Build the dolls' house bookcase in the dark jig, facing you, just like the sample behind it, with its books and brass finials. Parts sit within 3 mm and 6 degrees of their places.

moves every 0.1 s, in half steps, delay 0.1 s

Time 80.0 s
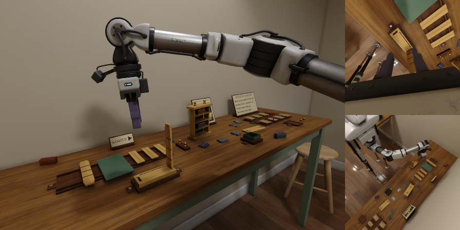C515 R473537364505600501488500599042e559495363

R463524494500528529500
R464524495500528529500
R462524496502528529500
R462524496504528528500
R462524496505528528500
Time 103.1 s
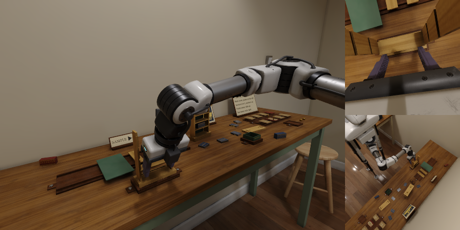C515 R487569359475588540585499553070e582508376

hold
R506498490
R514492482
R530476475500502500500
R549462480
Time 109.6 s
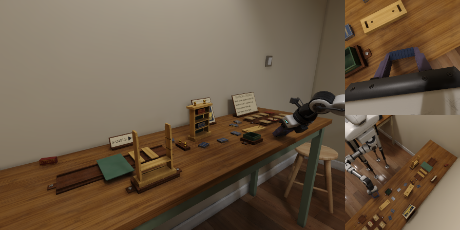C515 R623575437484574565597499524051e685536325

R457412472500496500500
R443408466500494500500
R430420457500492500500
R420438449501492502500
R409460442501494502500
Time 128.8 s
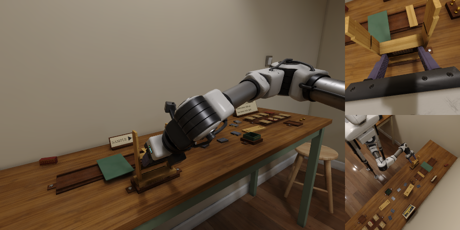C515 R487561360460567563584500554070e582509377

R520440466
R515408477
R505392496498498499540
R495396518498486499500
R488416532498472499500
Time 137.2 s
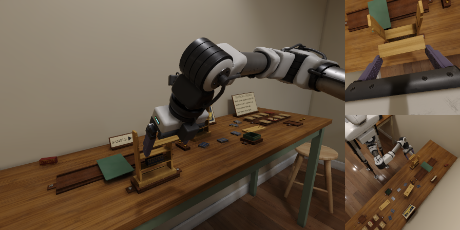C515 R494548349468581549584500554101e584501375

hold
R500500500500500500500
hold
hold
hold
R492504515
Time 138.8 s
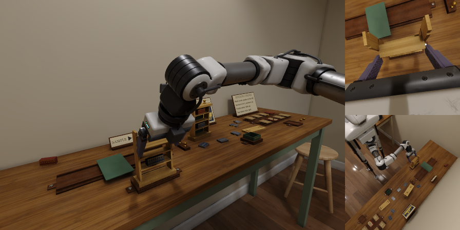C515 R488552358469581549585500553101e584504376

hold
R497500503
R495500505500500500510
R495500505500500500508
hold
hold
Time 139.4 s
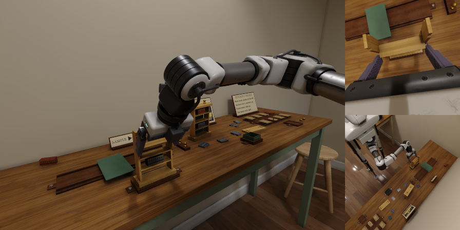C515 R488552359469581549585500553101e584504376

hold
hold
R502500499
R506502492
R510502485
R512502482
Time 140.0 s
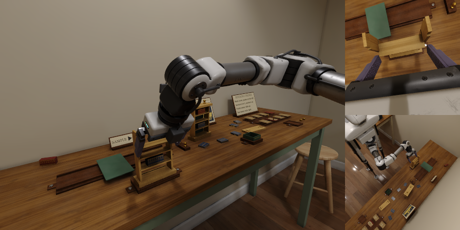C515 R488552358469581549585500553109e584504376

R508502485
R506502490
hold
hold
R500500500500500500461
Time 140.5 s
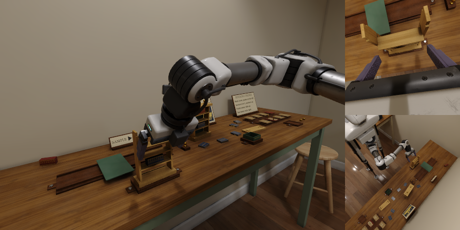C515 R490552355469581549585500553109e584504376

hold
hold
hold
hold
hold
hold
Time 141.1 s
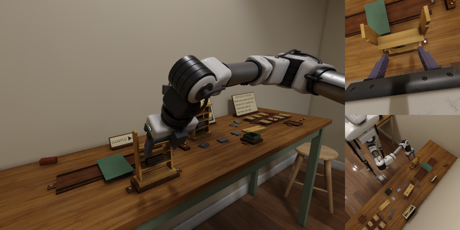C515 R490552355469581549585500553070e584504376

hold
R496500507
R492500515
R490500517
R493500512
R492500510
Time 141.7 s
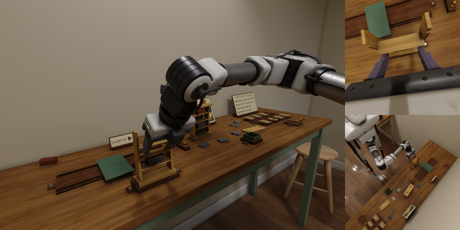C515 R489552358469581549585500553070e584504376

R492500510
R492500510
R496500507
hold
hold
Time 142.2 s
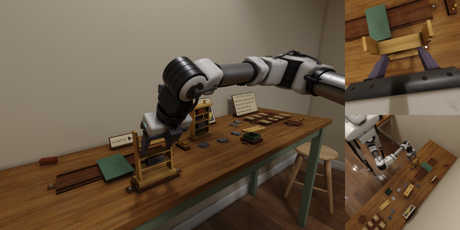C515 R487552360469581549585500553070e584505376

hold
R506498490
R511492480
R519474470
R520452468
R515426477
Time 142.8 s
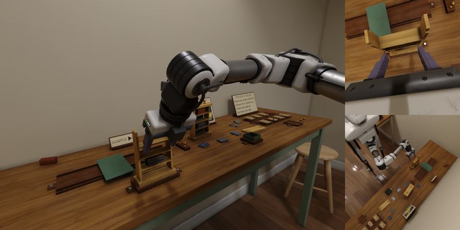C515 R490549356468581549585501553070e584503376

R506406492
R501396502
R500394500
R500400500
R500410500
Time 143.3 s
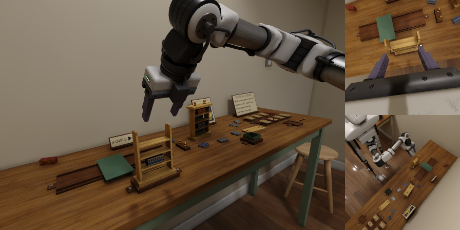C515 R491525354468581549585501553070e586493372

R501444502
hold
hold
hold
hold
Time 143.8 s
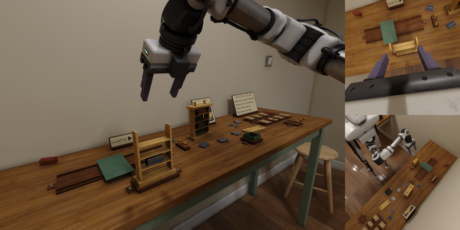C515 R491516354468581549585500553070e586488370

hold
hold
R498500501
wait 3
B502502500
B507507500
B514514500
B522521500
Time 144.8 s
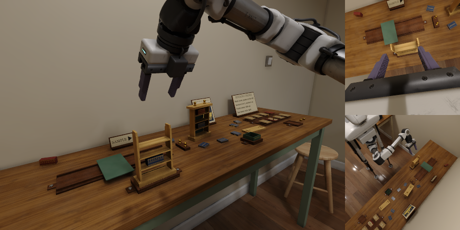C515 R489515354468581549585501553070e584488370

B529528500
B536534500
B540538500
B543541500
B545543500
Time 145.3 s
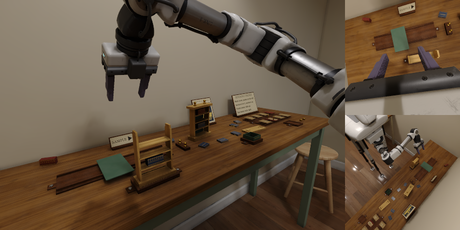C515 R467516360468581549585500553070e564488375

B545544500
B544542500
B541539500
B537535500
B532531500
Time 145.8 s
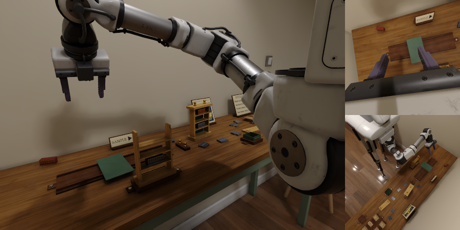C515 R437516367469581549585500553070e535488382

B525525500
B518518500
B510510500
hold
hold
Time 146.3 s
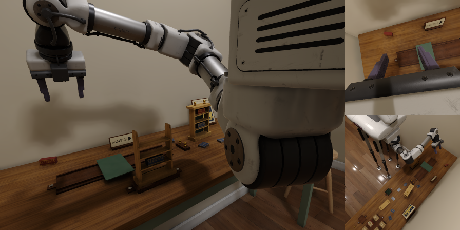C515 R424516370469581549585500553070e519488385

hold
hold
hold
R470492512502506501500
R442488524507512504494
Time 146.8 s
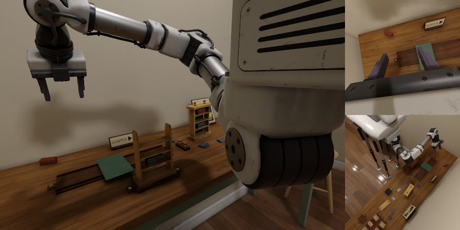C515 R424516370468581549585500553070e519488385

R422510532510516506500
R420540534512518505500
R426566533512518505500
R433580527512518505500
R440588525510518506500
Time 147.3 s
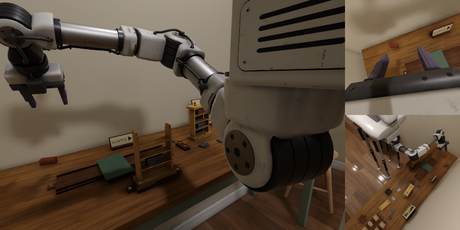C515 R405523377474575560592500540064e504488381

R444590524510516506500
R444592524509516504500
R444592524511516503500
R444592524511516503500
R446590523511516503500
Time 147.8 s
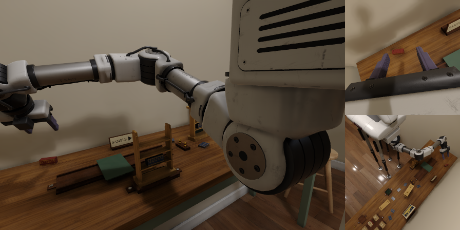C515 R391545384481569570597500526064e487498378

R453584519509514502500
R464578514507510502500
R477570508
R489560505502502501500
R496538501
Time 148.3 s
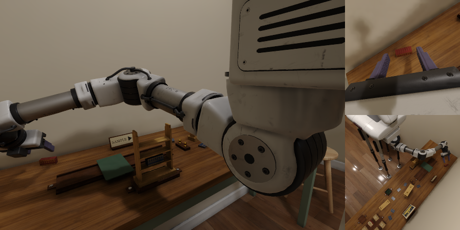C515 R382565387487565575598500517064e475511372

hold
hold
hold
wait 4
R502498499
hold
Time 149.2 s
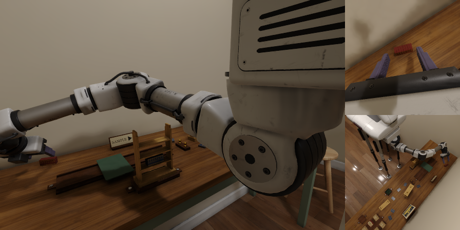C515 R382568388487564575599500517064e474514372

hold
hold
R497520513500498500500
R497538526500494500500
R496544530500494500500
R495536526500494500500
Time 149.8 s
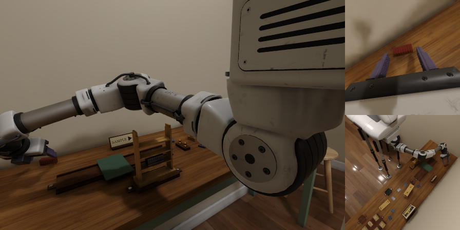C515 R382571390486564575598500518064e474515373

R495528520
R497524518
R497514511
hold
R500500500
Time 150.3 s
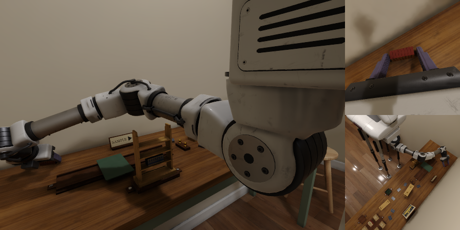C515 R381578395484564575598500521064e475519374

R500500500500500500460
R500500500500500500460
R500500500500500500460
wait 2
R500500500500500500460
R500500500500500500490
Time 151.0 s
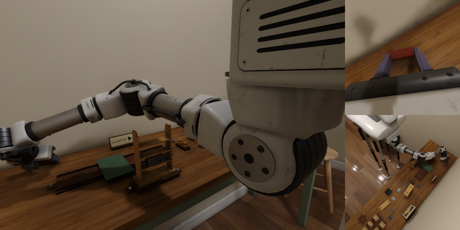C515 R380578395484564575598500521051e475519374

R500500500500500500490
R500500500500500500490
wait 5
R500486500
R500468500
R500438500
R500416500
R501402502
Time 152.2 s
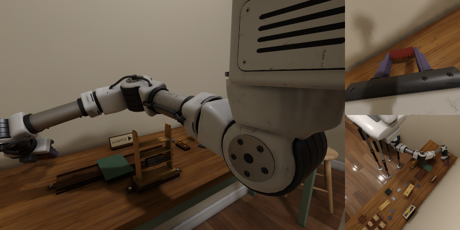C515 R380570395483564575598501521051e476516374

R501398502
R501396502
R500396500
R500396500
R500398500
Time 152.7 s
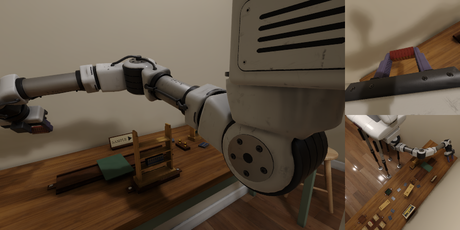C515 R381545395483565575598500521051e478504373

R498396501
R498398501
R500398500
R501408502
R500440500
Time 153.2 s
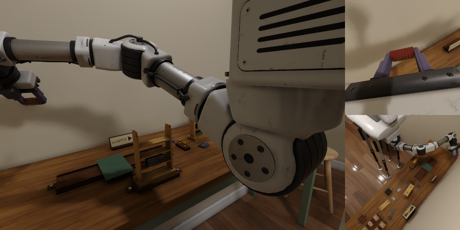C515 R381519395483565575598500521051e479493368

hold
hold
hold
R501500502
hold
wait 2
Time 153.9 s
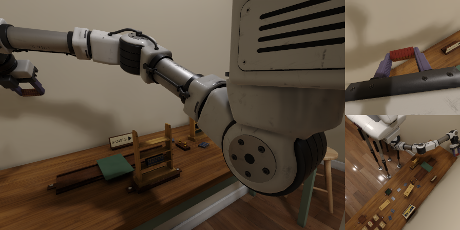C515 R381514395483564575598500521051e479490366

hold
B499498500
B498495500
B497490500
B495484500
R501500502 B493478500
B491473500
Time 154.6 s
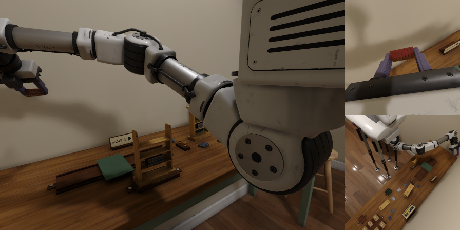C515 R384514396483564575598500521051e482490367

B490469500
B488465499
B487461499
B486458500
B486456500
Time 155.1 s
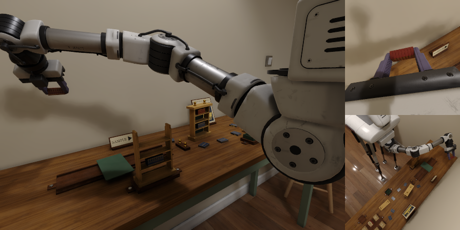C515 R401514401484564575598500521051e499490372

B485455500
B485454499
B485454500
B485454500
B486455500
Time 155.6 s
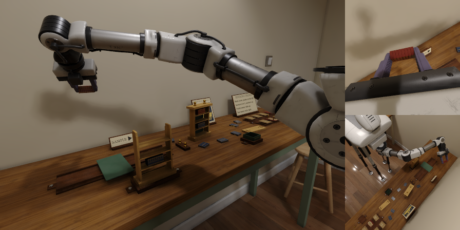C515 R424514407484564575598500521051e522490378

B486457499
R500500500500502500500 B487461499
B488464500
B489468500
B491472500
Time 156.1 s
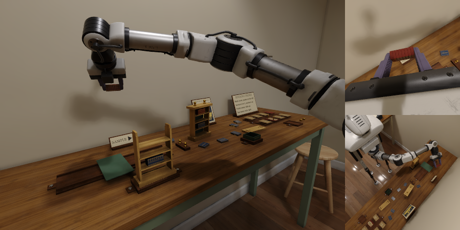C515 R445514413484564575598501520051e543490383

B492477500
B494481500
B496487500
B498493500
hold
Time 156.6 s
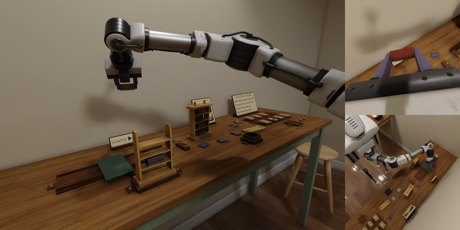C515 R457514416484564575598501520051e554490386

hold
hold
hold
R517490471500496500500e516502514
R533482439500490500500e529498523
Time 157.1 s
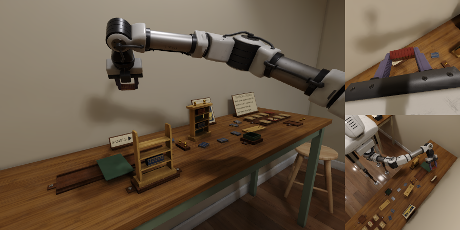C515 R457514416484564575598500520051e554490386

R547490415500486500500e539492529
R553510407500484500500
R554530402499484498500
R552542403499486498500
R551548405498486499500
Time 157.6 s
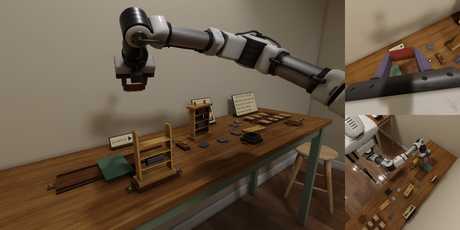C515 R468515396475564573595501532051e563489392

R551554405498486501500
R553554407498484499500
R553554405499484498500
R551552405499486498500
R550554410500486500500
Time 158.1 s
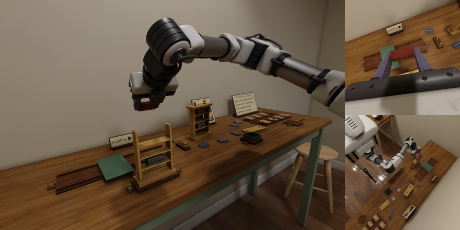C515 R481527373466564569590501544051e566490395

R539558429499486498500
R523562456499488498500
R499556496498492499500
R482542524
R483522528
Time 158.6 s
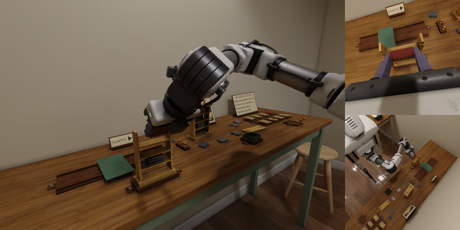C515 R488541359459564565585500553051e563494395

hold
hold
R500500500
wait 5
R499498498
R499498496
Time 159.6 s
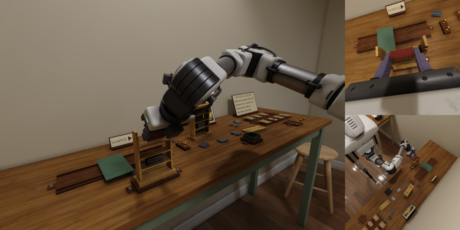C515 R486544362459564565585500553051e564496397

hold
hold
hold
R494508510
R492514517
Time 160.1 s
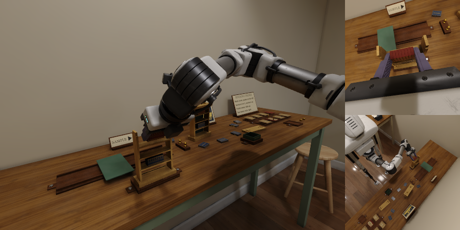C515 R486544362459564565584500553051e563496396

R492516517
R494510510
R497508503
R500508500500500500510
R500504500500500500508
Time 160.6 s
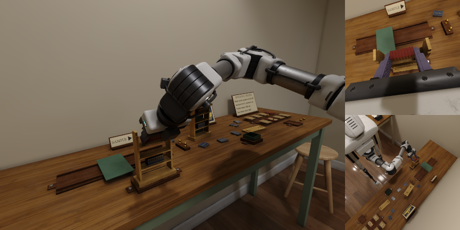C515 R484547365459564565585500553051e564498397

R500502500
hold
hold
hold
hold
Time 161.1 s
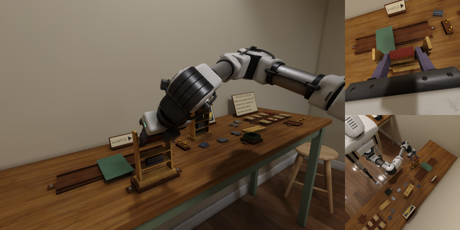C515 R484547365459564565585500553059e564498397

hold
R515484477
R528464457
R527436453498500499500
R512422474493500496540
R475428507487500491540
